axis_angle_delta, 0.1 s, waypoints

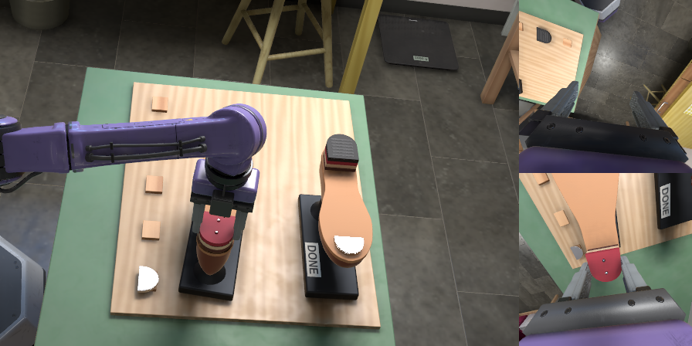R 549 -452 182, 0 0 -100, 96 -27 0, 53. L 556 188 354, 0 0 -100, 0 100 0, 94. Base. Camera 324 -1273 1250, 21 64 -74, 98 -16 14

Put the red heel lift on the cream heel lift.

right position: 0.0 0.0 -0.2; gripper: 6.7
left position: 0.0 0.0 0.0
base: 0.0 0.0 0.0
